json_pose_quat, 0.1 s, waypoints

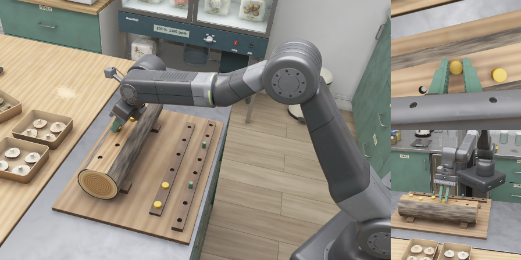R 357 -667 149, 20 -37 -91, -88 -47 0, 19. Camera 773 69 838, -54 -55 -64, -76 65 9
{"arm": {"position": [0.357, -0.667, 0.149], "rotation": [0.111, 0.838, -0.501, 0.185], "gripper": 0.019}}

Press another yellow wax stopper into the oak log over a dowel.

{"arm": {"position": [0.356, -0.666, 0.129], "rotation": [0.111, 0.835, -0.507, 0.183], "gripper": 0.000}}
